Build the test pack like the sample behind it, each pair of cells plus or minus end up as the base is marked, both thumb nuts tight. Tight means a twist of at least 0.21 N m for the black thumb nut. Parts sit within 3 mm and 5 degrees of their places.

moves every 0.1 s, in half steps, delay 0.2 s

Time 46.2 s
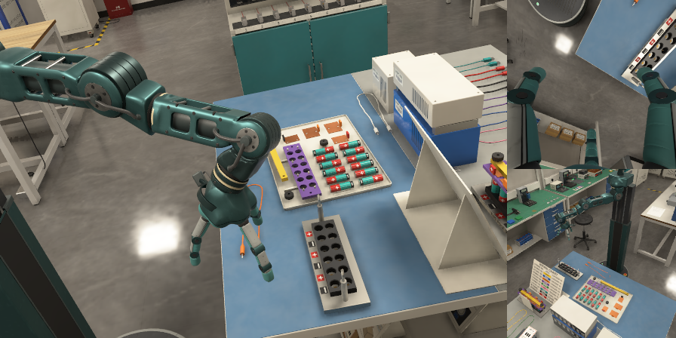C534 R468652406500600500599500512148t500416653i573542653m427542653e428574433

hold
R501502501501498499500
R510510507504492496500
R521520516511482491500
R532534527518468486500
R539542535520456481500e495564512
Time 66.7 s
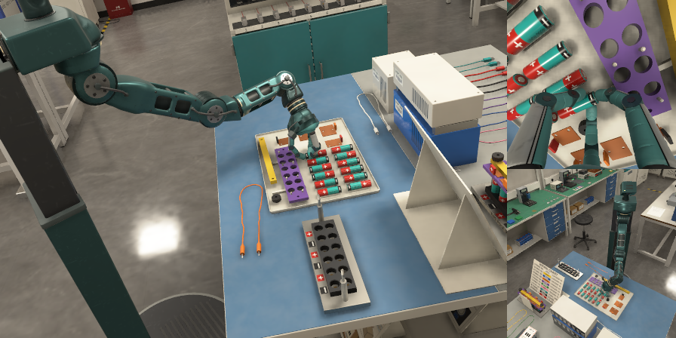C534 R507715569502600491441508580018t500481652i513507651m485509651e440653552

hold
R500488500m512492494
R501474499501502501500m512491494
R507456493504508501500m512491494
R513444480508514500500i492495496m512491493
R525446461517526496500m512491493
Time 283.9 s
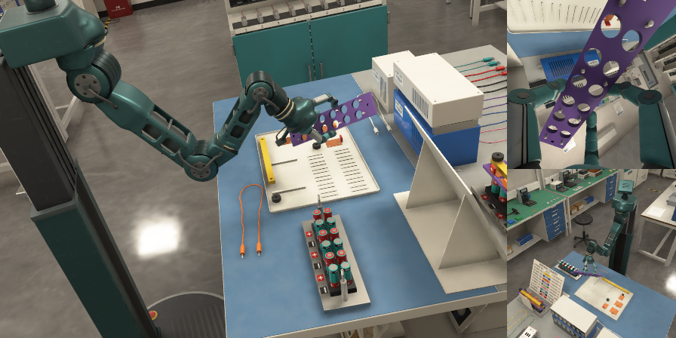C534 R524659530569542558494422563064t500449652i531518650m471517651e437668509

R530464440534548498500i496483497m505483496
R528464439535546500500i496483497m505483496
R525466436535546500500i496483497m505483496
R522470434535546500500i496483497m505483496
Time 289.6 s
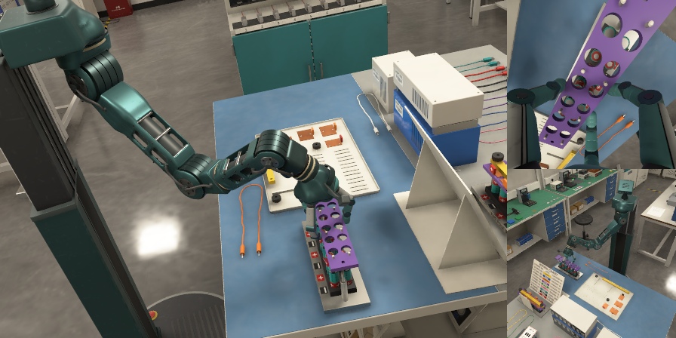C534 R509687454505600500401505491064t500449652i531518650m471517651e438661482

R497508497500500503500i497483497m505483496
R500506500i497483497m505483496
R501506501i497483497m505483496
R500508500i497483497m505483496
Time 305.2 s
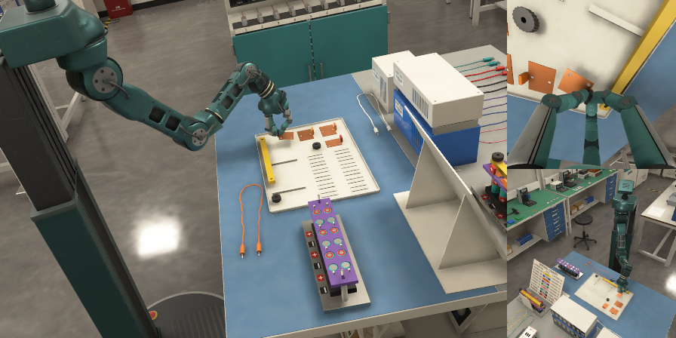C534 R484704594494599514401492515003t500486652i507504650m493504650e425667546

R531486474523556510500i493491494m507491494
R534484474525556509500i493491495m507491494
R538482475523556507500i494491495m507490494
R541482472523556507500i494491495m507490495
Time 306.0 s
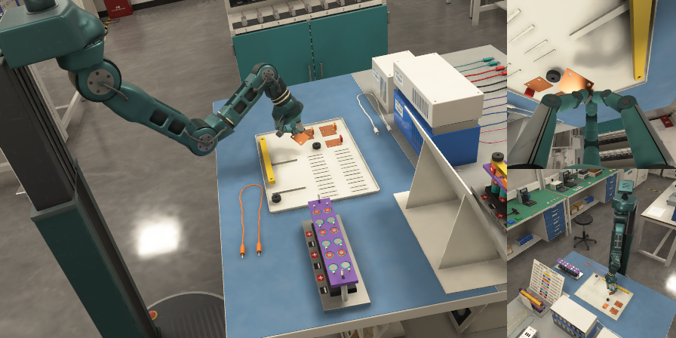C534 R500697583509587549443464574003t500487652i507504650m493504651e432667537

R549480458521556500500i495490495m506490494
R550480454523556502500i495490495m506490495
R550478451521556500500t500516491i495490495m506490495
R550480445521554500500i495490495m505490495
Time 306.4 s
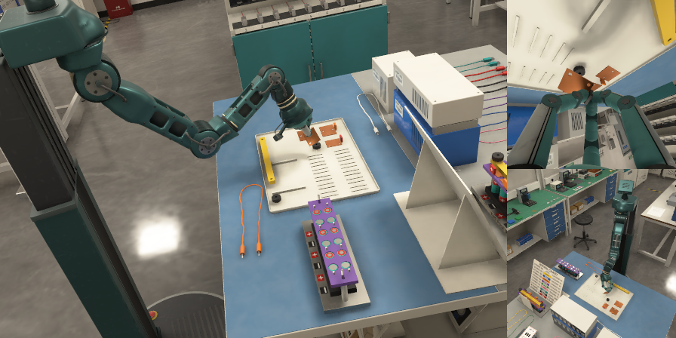C534 R511693575529578555477450584003t500487652i507504650m493504651e435666533

R549480442521554500500i495490495m505490495
R548480438521556500500i495490495m505490495
R545480435520556499500i496490495m505490495
R543480431520554499500i496490495m505490495
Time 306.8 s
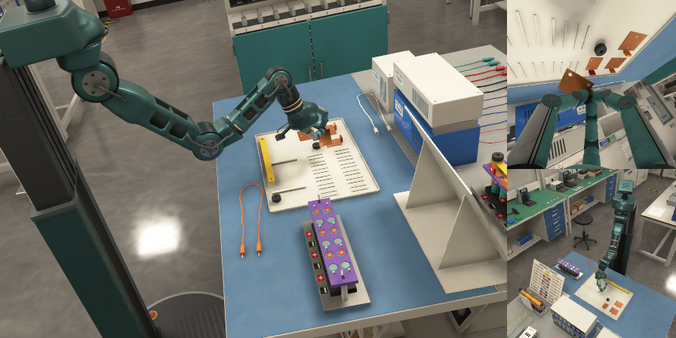C534 R522689563551570550510437577003t500487652i507504650m493504651e438665528

R540480429520554499500i496490496m505490495
R537482426520554499500i496490496m504490495
R533484422520554499500i496490496m504490495
R530484419518554498500i496490496m504490495
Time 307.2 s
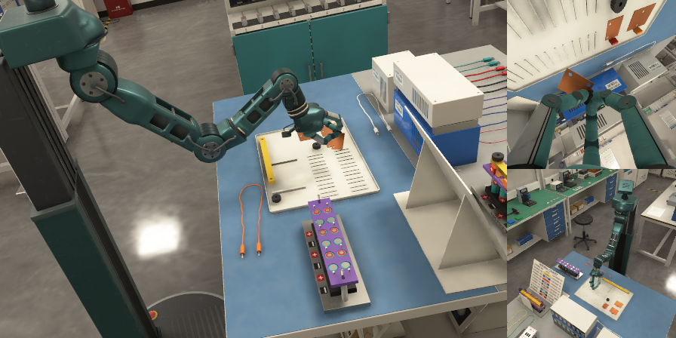C534 R531684548569563536537427557003t500487652i507504650m493504651e441664523

R526484418518554498500i496490496m504490496
R523484418518554498500i496490496m504490496
R518486417520554499500t500516491i496490496m504490496
R514488413521554498500i496490496m504490496
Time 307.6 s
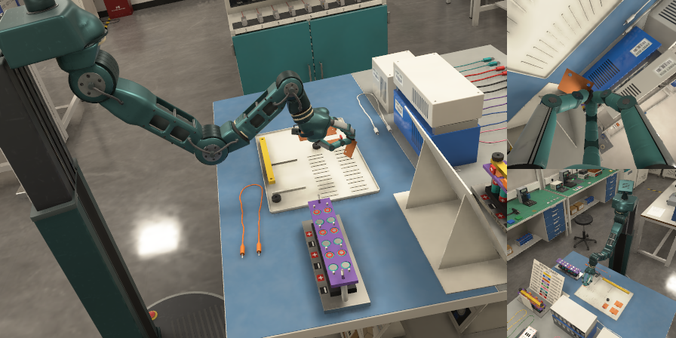C534 R537681533579559518552421533003t500487652i507504650m493504651e443663520

R510488412520554496500i496490496m504490496
R506488413520554496500i496490496m504490496
R503490419518550498500i496490496m504490496
R500494449511532499500i496490496m504490496
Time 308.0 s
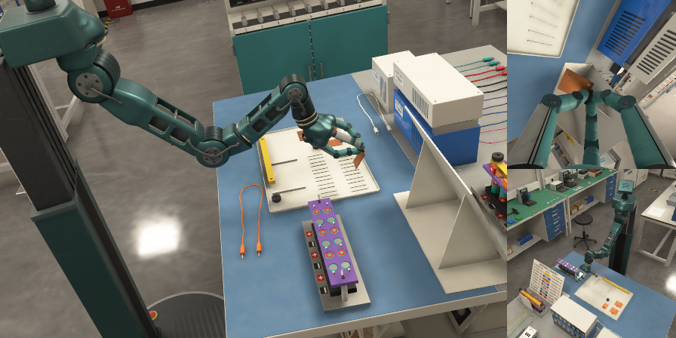C534 R541678512582557491556418495003t500487652i507504650m493504651e445661513

R500498482504512498500i496490496m504490496
R499500499500502500500i496490496m504490496
R499500501i496490496m504490496
Ri496490496m504490496
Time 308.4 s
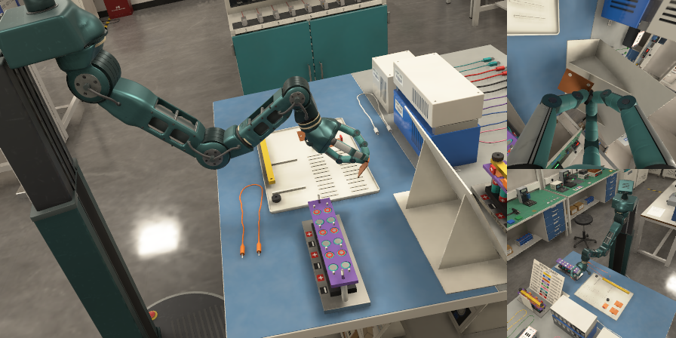C534 R541677502580557480553418478003t500487652i507504651m493504651e446661511

R500500494501504499500i496490496m504490496
R497498465508522500500i496490496m504490496
R492496434515542498500i496490496m504490496
R490494418520552496500i496490496m504490496
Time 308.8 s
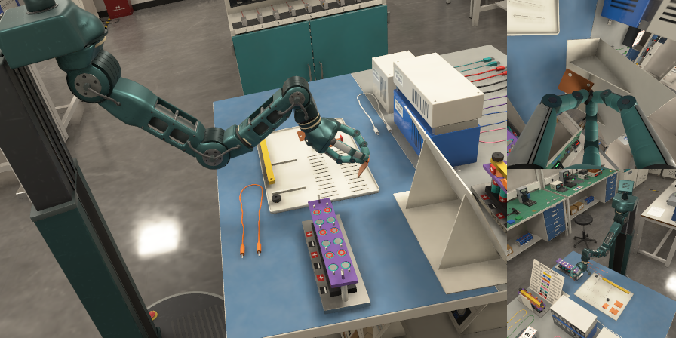C534 R541677501579557478552418476003t500487652i507504651m493504651e446661510

R486496417522554496500i496490496m504490496
R482496419522554496500i496490496m504490496
R479498419522554496500i496490496m504490496
R476498425522554496500i496490496m504490496
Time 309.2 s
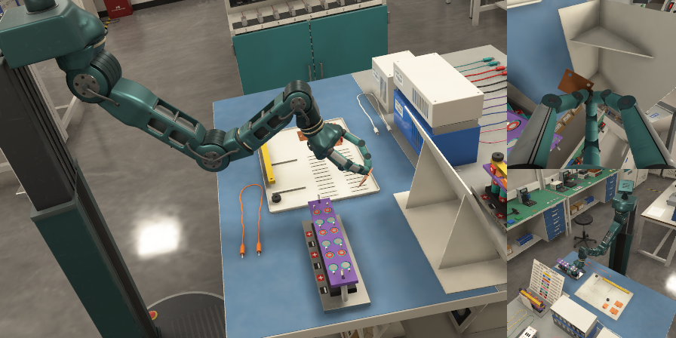C534 R539677486570559461539422451003t500487652i507504651m493504651e447660506

R474500428522554496500i496490496m504490496
R471502431524554497500i496490496m504490496
R468504431524554497500i496490496m504490496
R467502435524554495500i496490496m504490496
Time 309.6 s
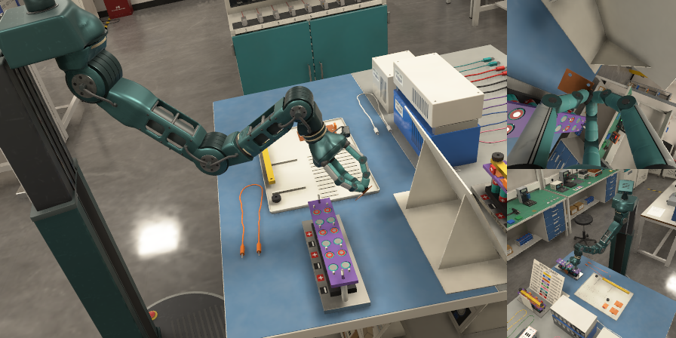C534 R533677470553565446512431428003t500487652i507504651m493504651e448658499

R466504439525554496500i496490495m504490495
R466506445527554494500t500513494i488493492m513493492
R466506448527554494500
R466506451527554494500
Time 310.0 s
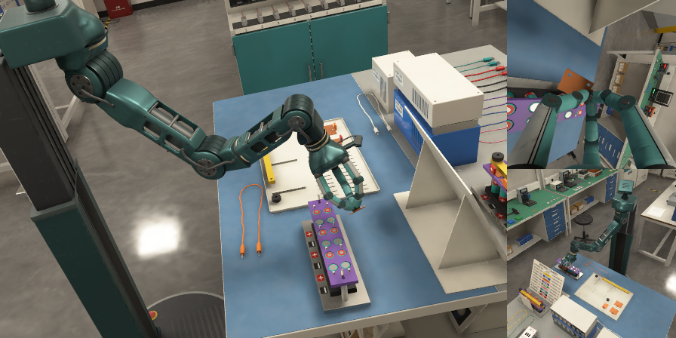C534 R525678454530576442476448418003t500487652i507504650m493504651e448655490

R467506454529554494500
R468506458531552493500
R468506461529552491500
R470506462529552491500
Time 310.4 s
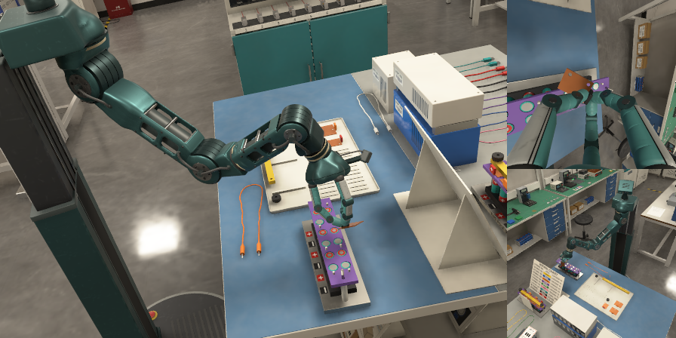C534 R517680444512586451442466426003t500486653i506504650m494504651e446653483

R473508465532552491500
R477506466532552491500
R479508467533552490500
R480508468532548488500
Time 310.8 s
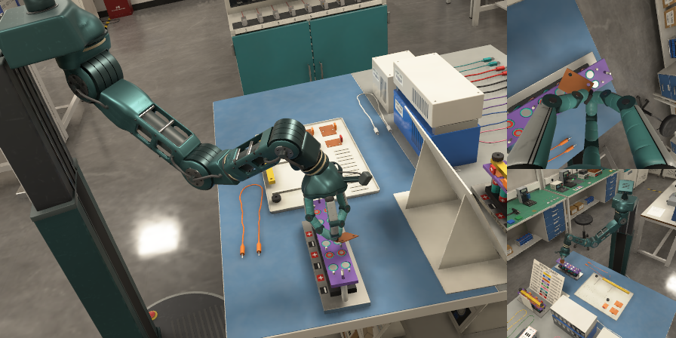C534 R511682437502595470416485447003t500486653i506504650m494504651e444652476

R483510471531544490500
R489514474526538492500
R492516476522532490500
R495520485514522494500
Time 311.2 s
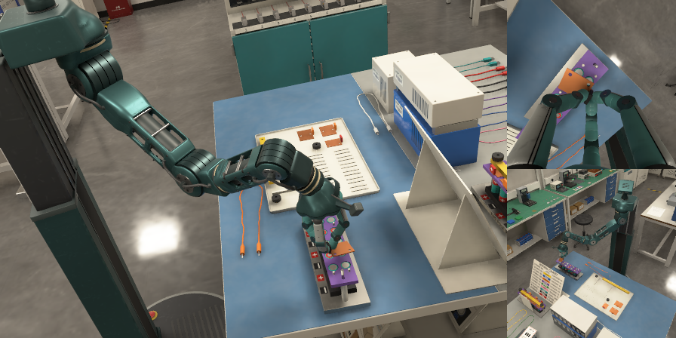C534 R508683432502599489403499474003t500486653i506504650m494504651e441651470

R497522492507512495500
R499516499
hold
R500498500500500500500
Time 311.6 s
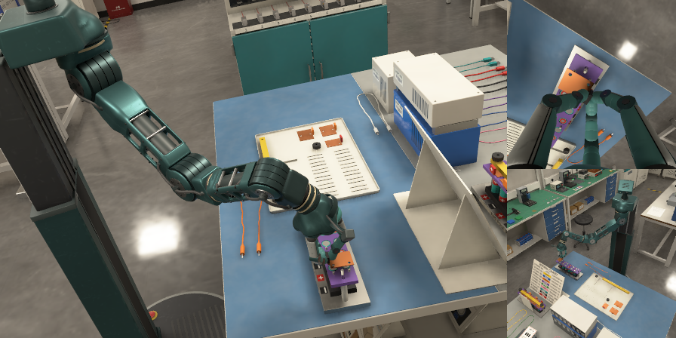C534 R507688429506600501401506492003t500486653i506504650m494504651e438652468

hold
hold
hold
R500500500
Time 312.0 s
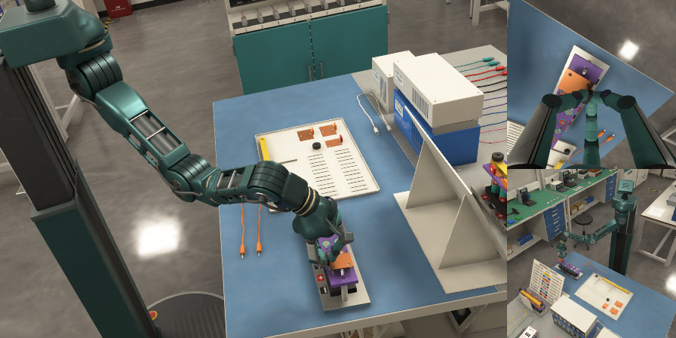C534 R507688429506600501401506492003t500486653i506504650m494504651e438652468

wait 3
R497508500501498499500
R497516500503496497500
R497516500t500514492i490493493m511493492
R499510499
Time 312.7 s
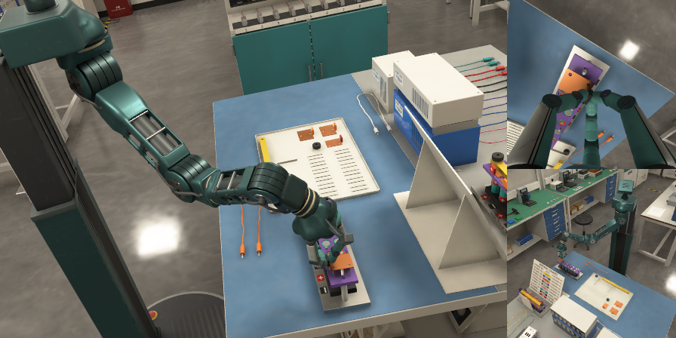C534 R506690429507600502401507490003t500486653i506504650m494504651e437652467

R500508500
R499508501
R499510501
R500510500
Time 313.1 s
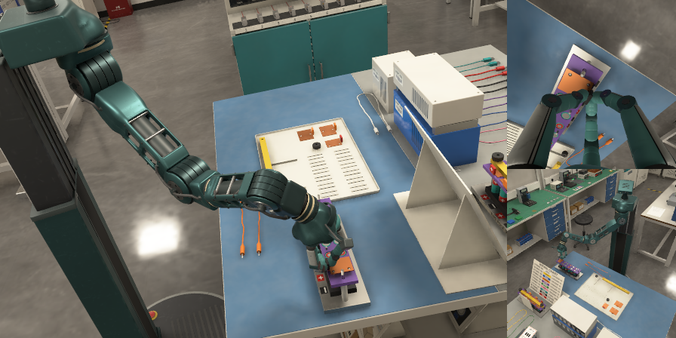C534 R506692429507600502401507490003t500486652i506504650m494504650e437653468

hold
hold
hold
hold
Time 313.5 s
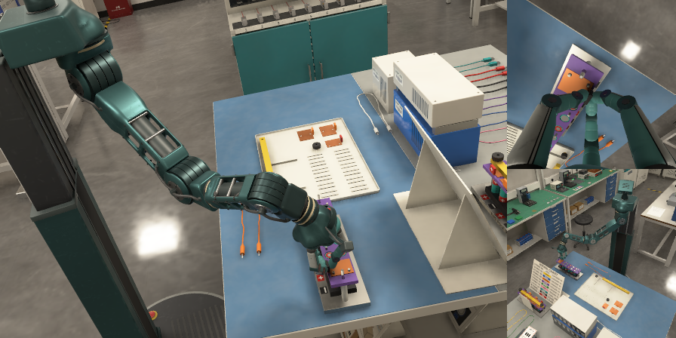C534 R506693429507600502401507490003t500486652i506504650m494504650e437653468

Rt500514493i490493493m511492493
Ri490493493m511492493
Ri490493493m511492493
Ri490493493m511492492
Rt500511495i492494495m508494495
Rt500504498i497498498m503498498
Rt500499500i501500500m499500500
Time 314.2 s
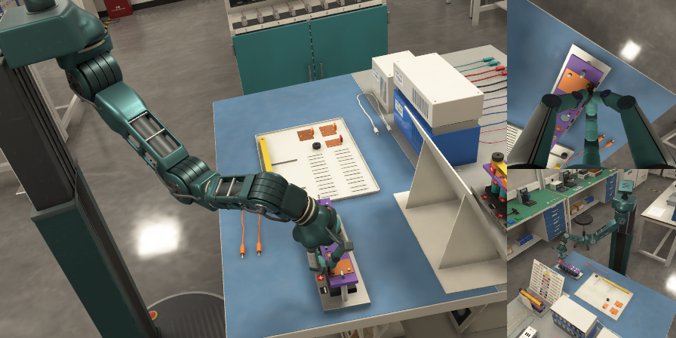C534 R506693429507600502401507490003t500486653i506504650m494504651e437653468

Rt500499500i501501500m499501500
Rt500499500i502501500m498501500
Rt500498500i502501500m498501500
Rt500495499i506503500m493504500
Ri507504501m493504501
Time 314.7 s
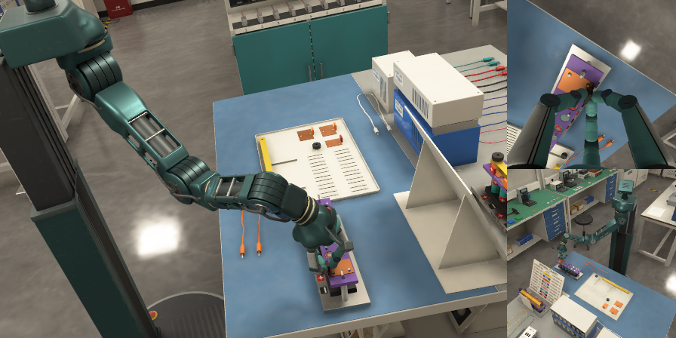C534 R506693429507600502401507490008t500483653i508505650m492505651e436653468

Rt500499500m494504502
Ri504502501m496502501
Ri502501501
Rm499501500
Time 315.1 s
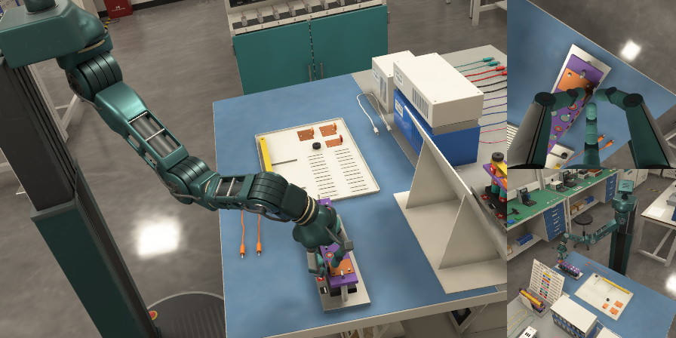C534 R506693429507600502401507490020t500479652i514508651m485508652e437653468

Ri501501501
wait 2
R500486500
R500472503
R505460518500494503500
R510460539502486504500t500499500i501501500m499501501
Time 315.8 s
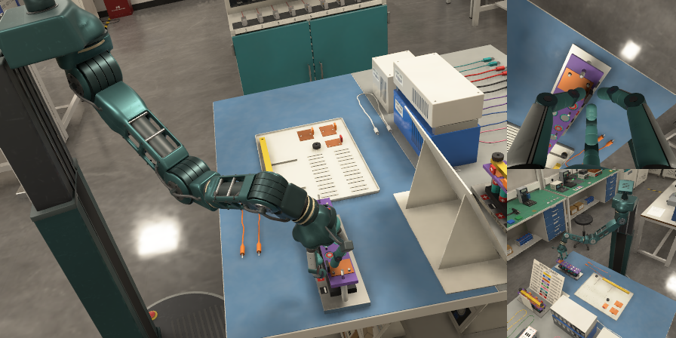C534 R506691429507600502401507490022t500481653i517510652m483510652e437653467

R521472570503474508500
R526486596503466511500m499501500
R530494613505460512500
R529498618503458511500
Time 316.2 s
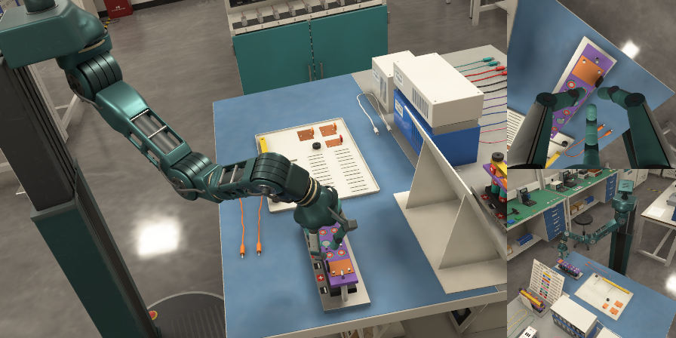C534 R509685439502600504403503477024t500480653i518510653m483510653e442651471

R526498618503456511500
R521496616503456511500
R519494617502456510500
R516496620500456508500
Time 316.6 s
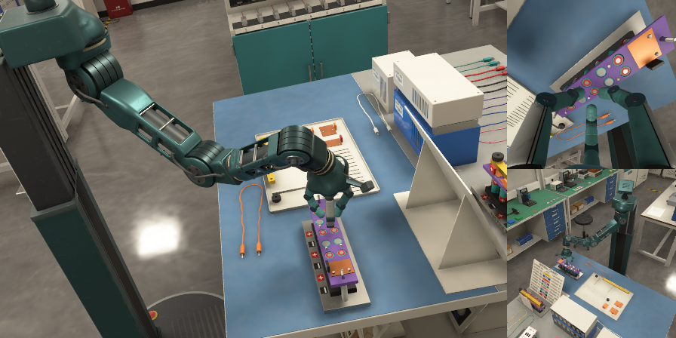C534 R514684461494600505412497452025t500480653i518510653m482510652e447650479

R513496620500454508500
R512494618502454507500
R510492620500454506500
R507492620500456503500
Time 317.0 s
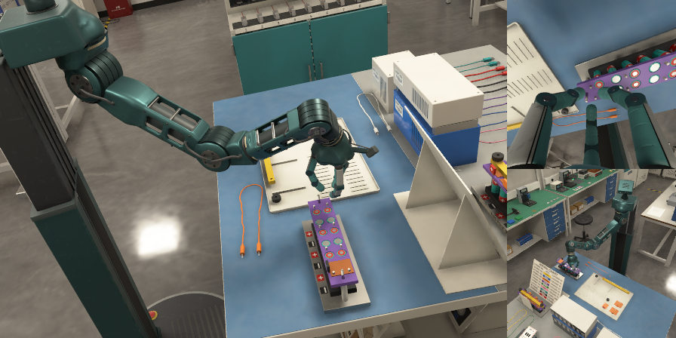C534 R517683485486599502433492426025t500480653i518510653m482510652e454647490

R505492620500456503500
R503492619500456500500
R502492620501456499500
R500492622500456497500
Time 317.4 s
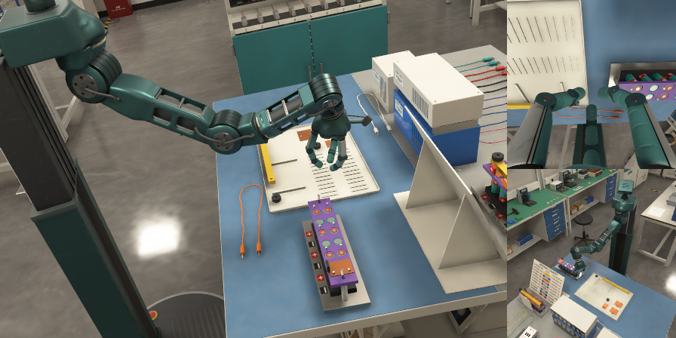C534 R518681513483598495465490407025t500480653i518510653m482510652e460643507

R498492622501458496500
R495494622503460494500
R496494621502460491500
R495496622502460489500
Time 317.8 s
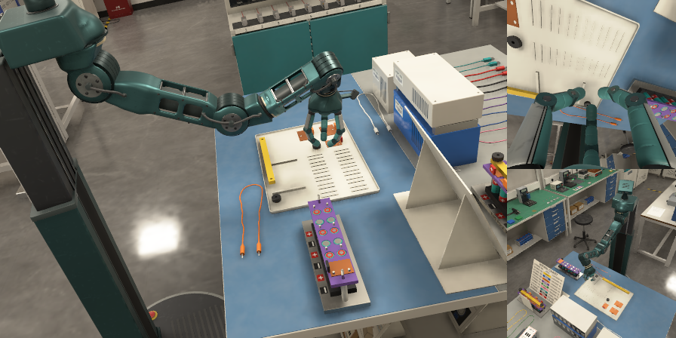C534 R518680536487599491492490401025t500480653i518510653m482510652e461640518

R493496624505462486500
R492498622506464484500
R491498621505464483500
R489496619505466480500
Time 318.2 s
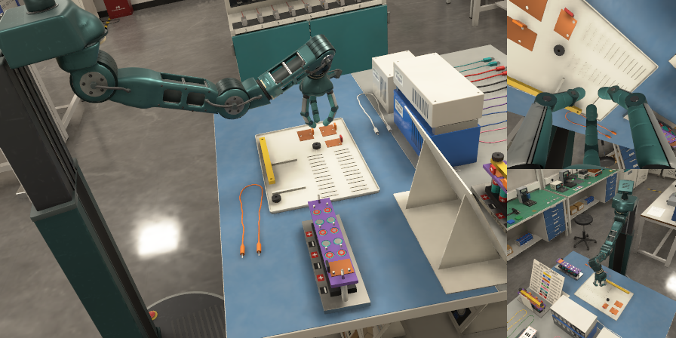C534 R517679565499600491523491403025t500480653i518510653m482510652e460635536

R489496617506468478500
R487498610507470480500
R486498593506474481500
R488498573506478484500
